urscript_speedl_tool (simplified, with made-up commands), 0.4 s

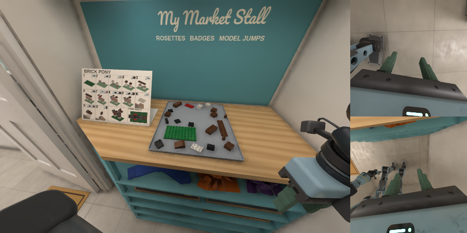R 237 275 90, 0 100 1, 100 0 -3, 45. L -334 1020 -123, -12 95 -29, -92 0 39, 60. Base. Head 23 35. Camera 1280, 0 57 82, 100 0 0

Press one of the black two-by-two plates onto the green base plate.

right: speedl(in_tool([0.000, 0.000, 0.000, 0.00, 0.00, 0.00]), a=5)
right: rq_move(152)
left: speedl(in_tool([0.000, 0.000, 0.000, 0.00, 0.00, 0.00]), a=5)
left: rq_move(115)
set_base([0.084, 0.031, 0.444])
set_head([0.00, 0.00])
